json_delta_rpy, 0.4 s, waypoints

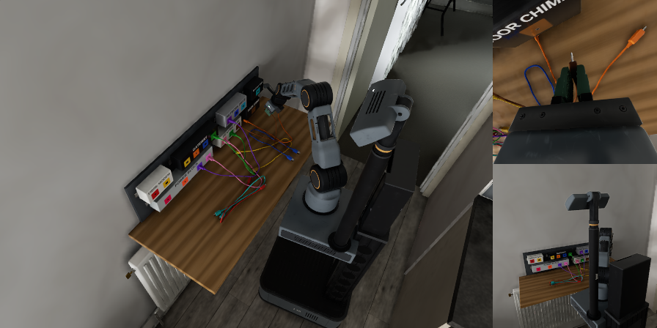R 452 -395 985, 40 -16 -90, -36 -93 0, 11. Base. Camera 35 859 2099, 26 -59 -76, -92 -40 0

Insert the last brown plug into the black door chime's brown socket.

{"arm": {"position": {"x": 24.7, "y": 4.5, "z": 2.7}, "rotation": {"roll": -0.3, "pitch": -0.4, "yaw": 11.9}, "grip": 0.00}}
